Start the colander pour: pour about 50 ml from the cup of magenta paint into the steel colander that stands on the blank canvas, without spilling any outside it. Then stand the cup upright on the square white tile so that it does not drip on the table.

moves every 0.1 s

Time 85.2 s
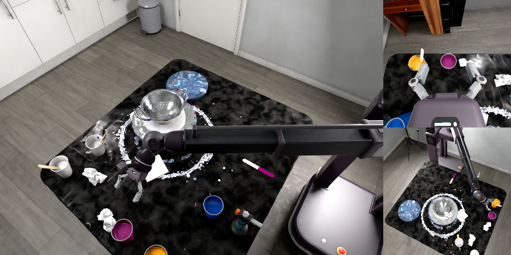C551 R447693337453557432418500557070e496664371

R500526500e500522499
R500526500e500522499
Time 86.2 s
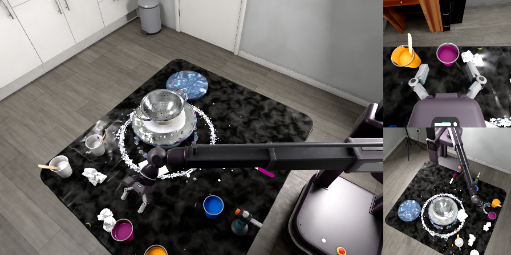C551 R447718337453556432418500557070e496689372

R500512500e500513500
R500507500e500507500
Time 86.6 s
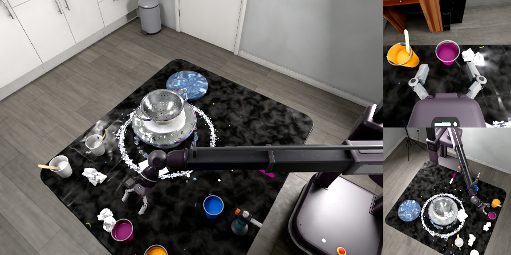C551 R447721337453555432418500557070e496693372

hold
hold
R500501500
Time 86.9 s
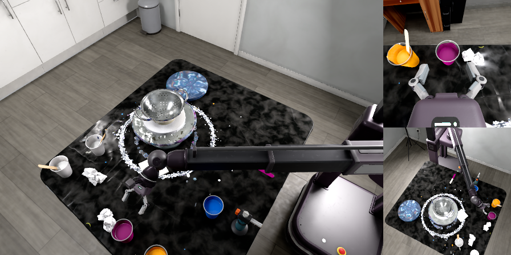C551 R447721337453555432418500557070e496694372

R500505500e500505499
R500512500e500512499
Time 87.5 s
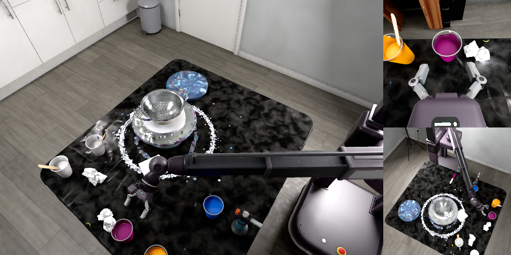C551 R447732337453557432418500557070e496703371

R500526500e500522499
R500526500e500522500
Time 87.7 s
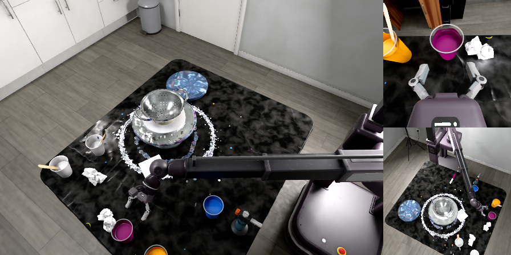C551 R447737337453557432418500557070e496708371

R500526500e500522500
R500526500e500522500
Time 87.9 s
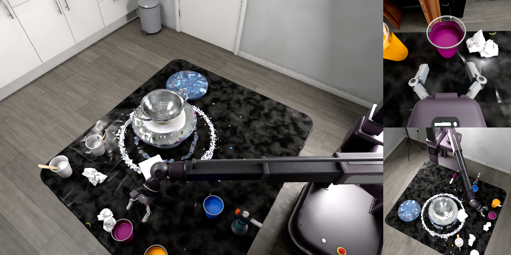C551 R447742337453557432418500557070e496713371

R500526500e500522500
R500525500e500522500
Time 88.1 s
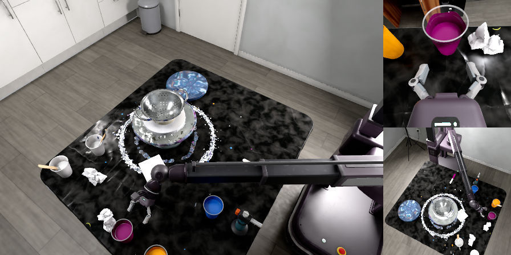C551 R447747337453557432418500557070e496718371

R500521500e501522501
R500514500e501517501
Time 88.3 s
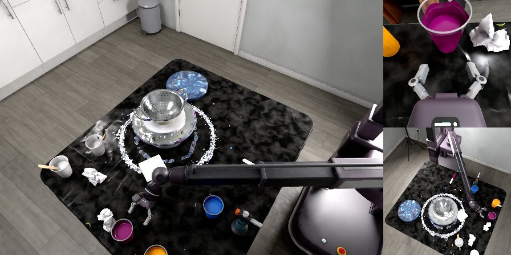C551 R447752337453556432418500557070e496723371

hold
R500500500
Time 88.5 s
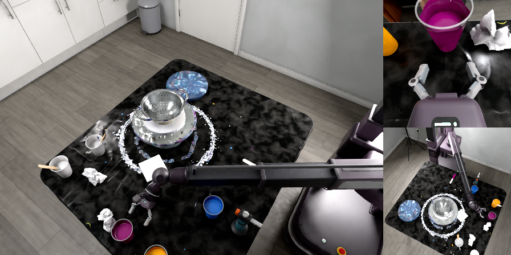C551 R447752337453555432418500557070e496725372

hold
hold
R500500499
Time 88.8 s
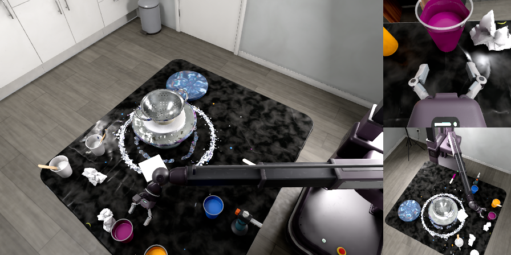C551 R447752337453556432418500557070e496725372

R497500495
R492500490
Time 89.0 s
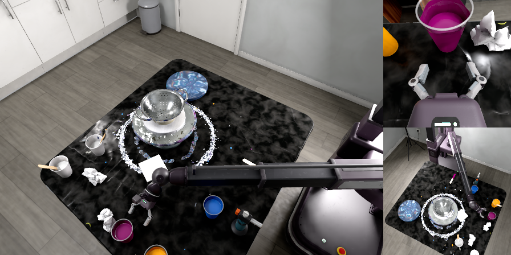C551 R447752337453556432418500557070e495725371

R487500484
R485500481
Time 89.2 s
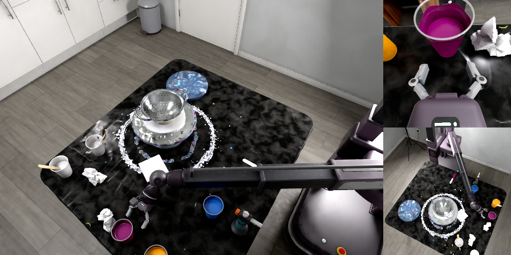C551 R444752333453555432418500557070e493725368

R486500480
R487500482
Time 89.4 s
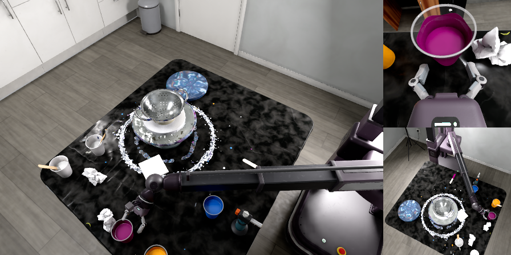C551 R441752328453556432418500557070e490725364

R489500485
R491500488
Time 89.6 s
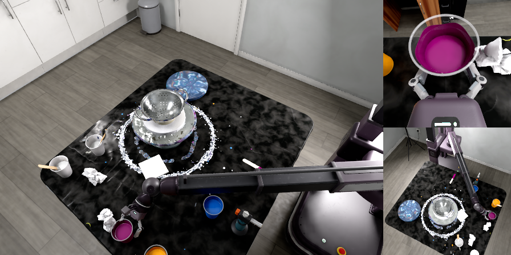C551 R439752325453556432418500557070e487725361

R494500491
R496500494
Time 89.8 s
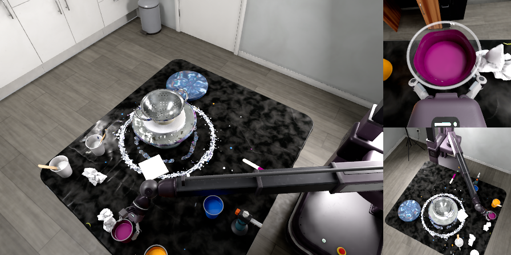C551 R437752323453556432418500557070e486725359

R498500497
hold
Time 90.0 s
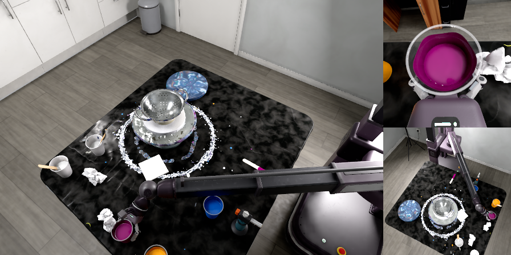C551 R437752322453556432418500557070e485725358

hold
R500500500500500500489
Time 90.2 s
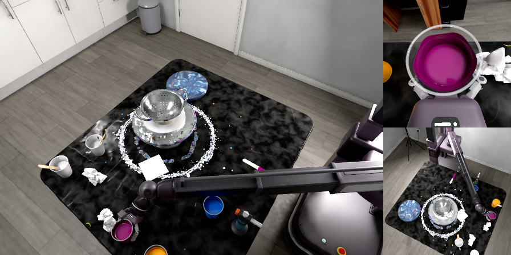C551 R437752322453556432418500557070e485725358

hold
hold
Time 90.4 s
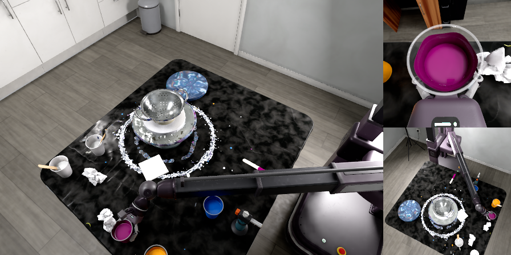C551 R437752322453556432418500557062e485725358

hold
hold
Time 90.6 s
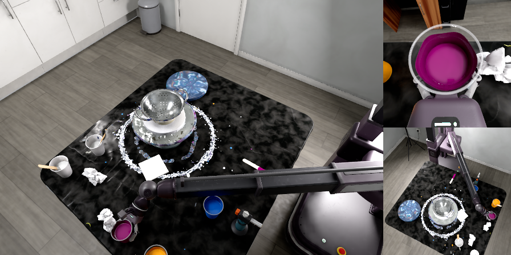C551 R437752322453556432418500557061e485725358

hold
R500499499
R500496499e500496500
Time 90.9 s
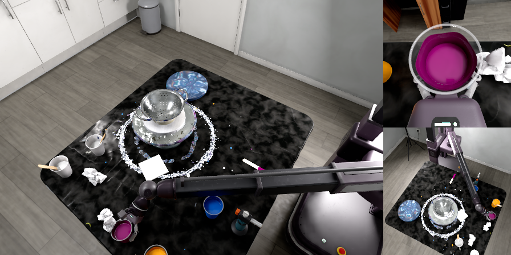C551 R437752322453556432418500557060e485725358

R500491500e500491500
R500485500e499486501
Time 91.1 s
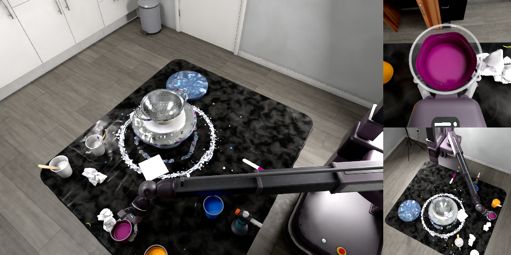C551 R437751322453556432418500557060e485723358

R500481500e500482501
R500477500e500479501
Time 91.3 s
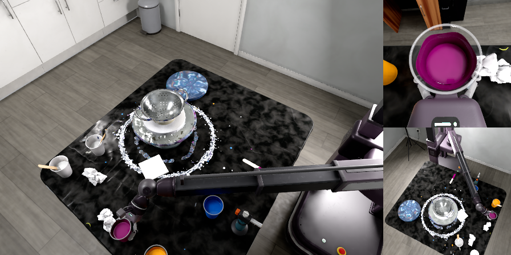C551 R437747322453556432418500557060e485720358

R501474500e501478502
R501470500e501478502
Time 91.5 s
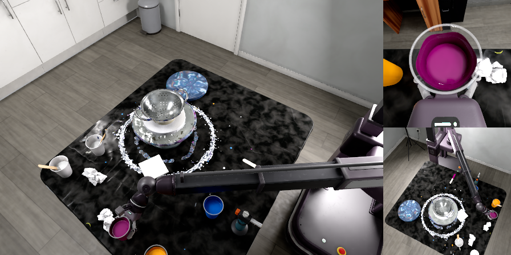C551 R437743322453555432418500557060e485715358

R500471500e501478502
R500472501e500478502
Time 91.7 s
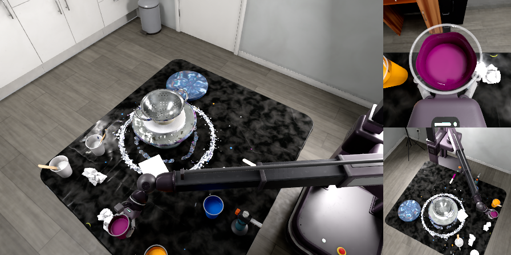C551 R437737322452554431418500557060e486710359

R500474500e500478501
R500473500e500478501
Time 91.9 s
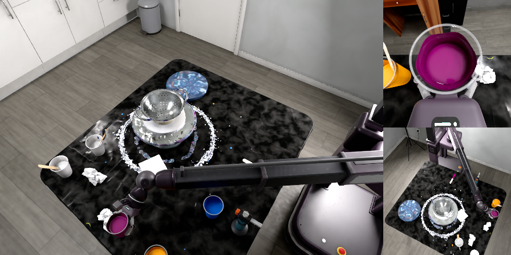C551 R437731322452554431418500557060e486705359

R500473500e500478501
R500473500e500478501
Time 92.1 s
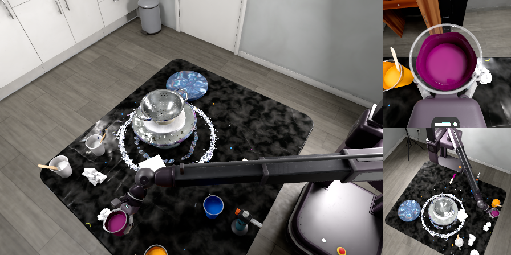C551 R437726322452554431418500557060e485700359

R500473500e500478501
R500473500e500478500
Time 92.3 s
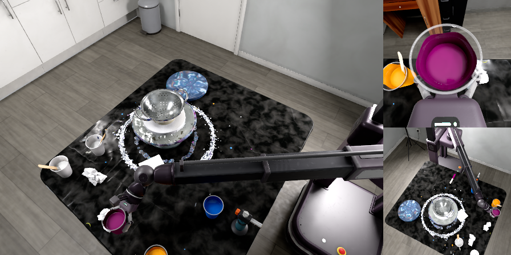C551 R437721322452554431418500557060e485695359

R500474500e500478501
R501474500e500478500
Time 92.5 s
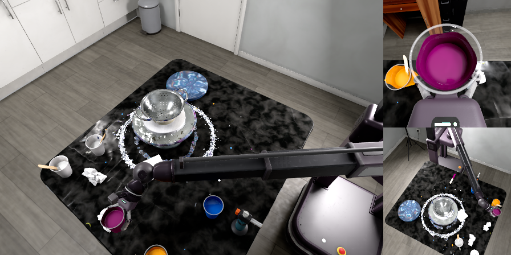C551 R436716322452554431418500557060e485690359

R501474500e500478500
R500474500e500478500
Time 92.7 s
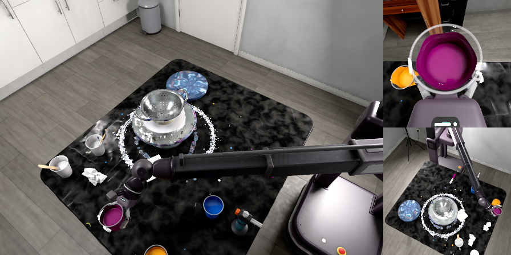C551 R437711322452554431418500557060e486685359

R500473500e500478501
R500473500e500478501
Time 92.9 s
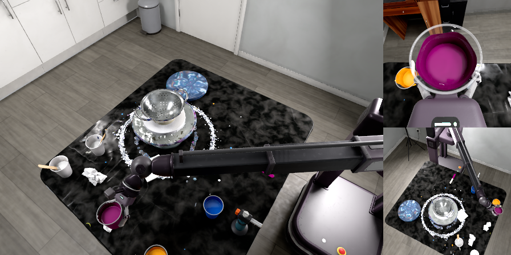C551 R437706322452554431418500557060e485680359

R500473500e500478501
R500474500e500478500
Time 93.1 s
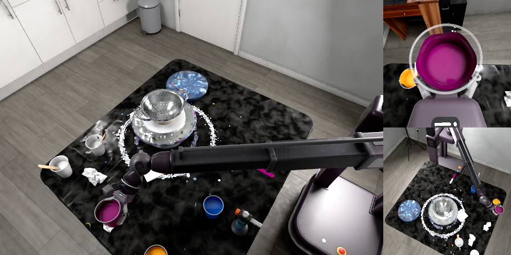C551 R437701322452554431418500557060e485675359

R500474500e500478501
R501474500e500478500
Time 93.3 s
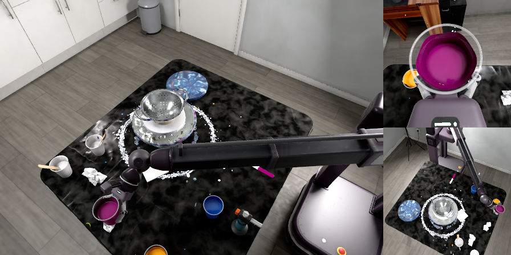C551 R437697322452554431418500557060e485670359

R501475500e500478500
R500477500e499478500
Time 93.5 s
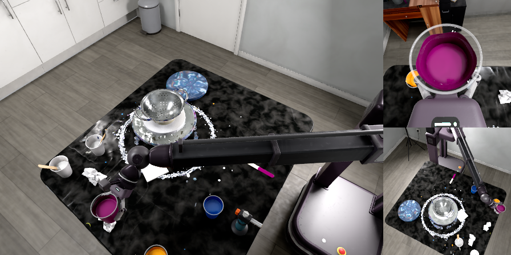C551 R437691322452554431418500557060e486665359

R500482500e498480499
R500488500e499487499
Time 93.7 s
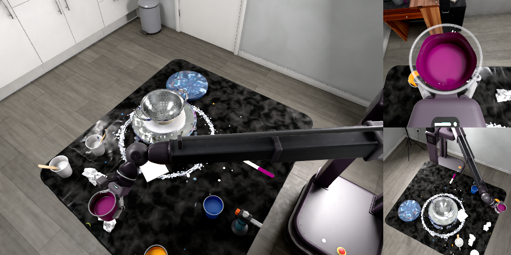C551 R437687322453555432418500557060e485660358

R500494500e500494500
R500498500
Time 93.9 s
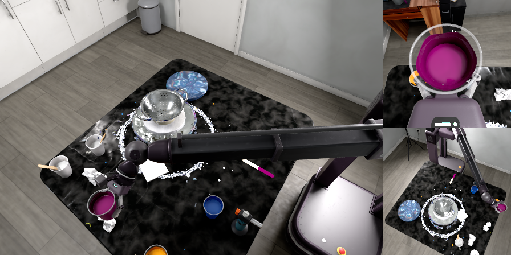C551 R437686322453556432418500557060e485658358

hold
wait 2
R500499505
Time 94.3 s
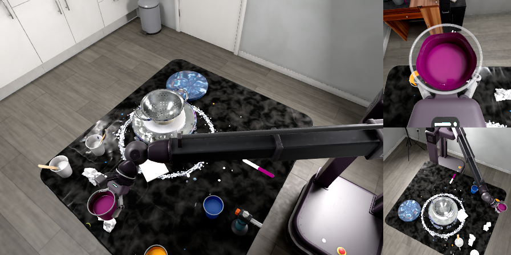C551 R437686322453556432418500557060e485658358

R499499512500501500500
R499499520500502500500
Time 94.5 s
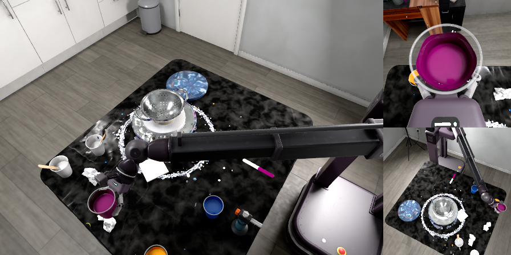C551 R436686324452556432418500557060e485658360

R499499525500503500500
R498499532500504500500
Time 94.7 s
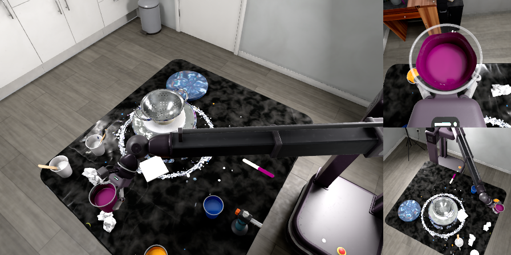C551 R436686330451555433419500559060e486658365

R498500538500505500500
R499500546500505500500
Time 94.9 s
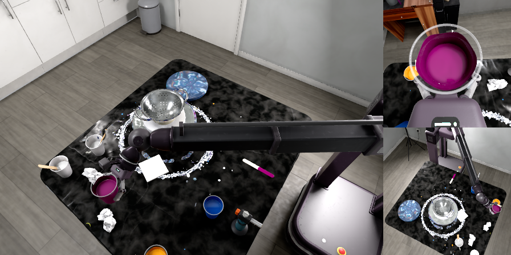C551 R435686338449556435422500562060e486658371

R500499551500506500500
R501499553500506500500
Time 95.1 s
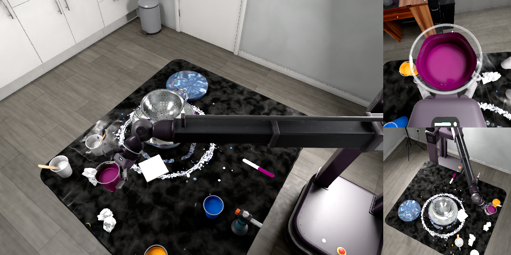C551 R435686349446555437424500565060e487658380

R501500553500506500500
R502500553500506500500
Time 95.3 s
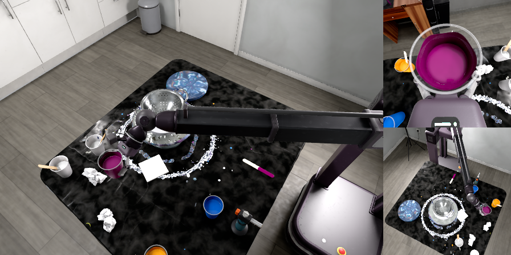C551 R435686360443555439427500569060e489658389

R503500552500507500500
R505499553500507500500
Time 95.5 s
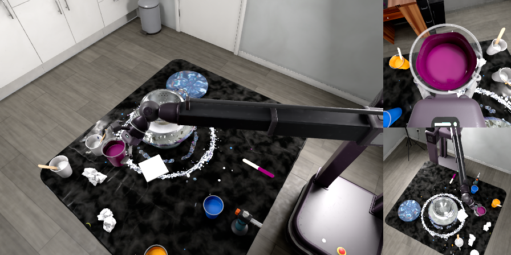C551 R436686372440555442431500572060e490658398

R506499552500506500500
R507500553501506500500
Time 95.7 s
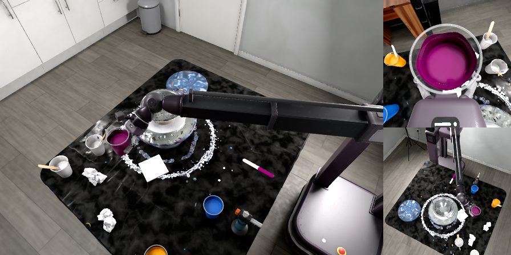C551 R437685383438555445434501575060e493658408

R508500553501506500500
R509499552500506500500
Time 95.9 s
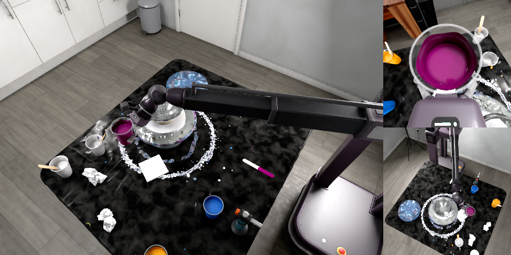C551 R438686395435556448437500578060e495658417

R510499552500507500500
R511500551501506500500
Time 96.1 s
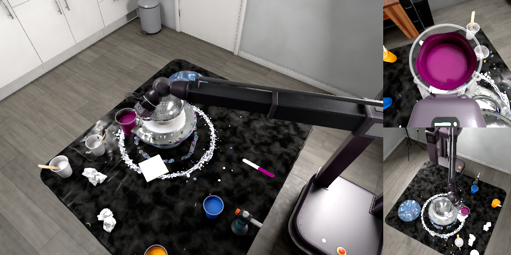C551 R440685403433555450440500580060e498658425

R512500551502505501500
R513500551504504502500
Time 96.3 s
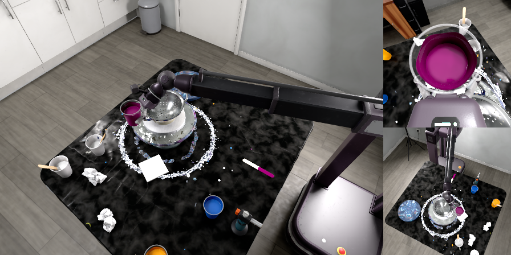C551 R443686417430556454444499583060e502658434

R514500551505503503500
R515499550506502503500
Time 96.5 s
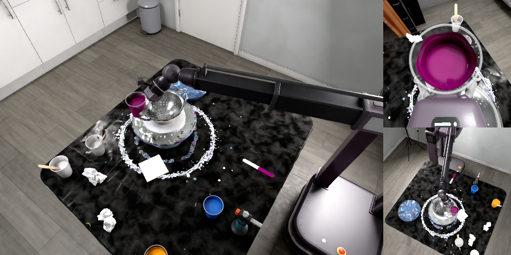C551 R445686428428556458446495584060e505658442

R516499550507501504500
R515500544508500504500
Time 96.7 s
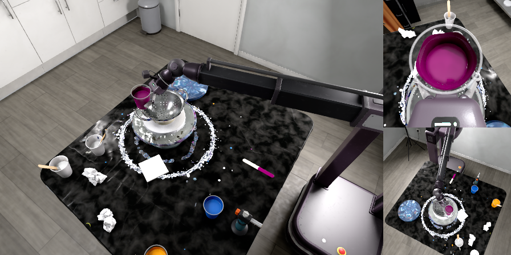C551 R449686439426555461447489584060e509658451

R514500538509498504500
R512500532510497505500
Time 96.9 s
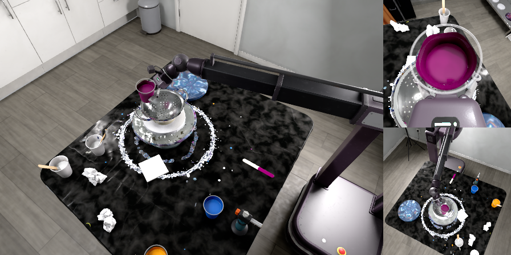C551 R451686446425556464447484583060e513658457

R510499526512495505500
R508500519513494505500
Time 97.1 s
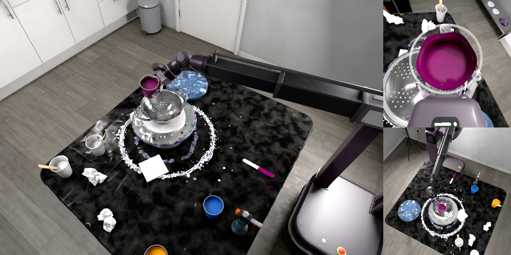C551 R454685454424556466445473579060e515658462

R506500513513492506500
R503500507515490507500
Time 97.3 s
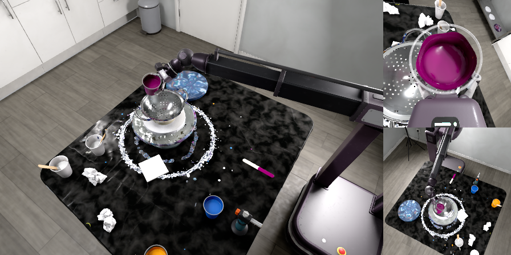C551 R455686457424556467442463572060e516658464

R501500502517488507500
R500499500517488507500
